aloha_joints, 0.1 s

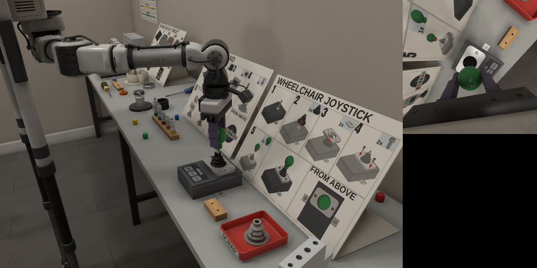R joints 96 93 -91 58 93 -91 -162, 496 -613 134, 1 0 -100, -83 -55 -1, 46. Torso joints 652. Base. Camera 7 -1273 541, 50 75 -43, 82 -57 -4
[1.683, 1.620, -1.580, 1.008, 1.626, -1.583, -2.829, 0.42, 0.652, 0.000, 0.000, 0.000]

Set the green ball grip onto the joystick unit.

[1.684, 1.610, -1.583, 1.010, 1.619, -1.576, -2.829, 0.33, 0.652, 0.000, 0.000, 0.000]
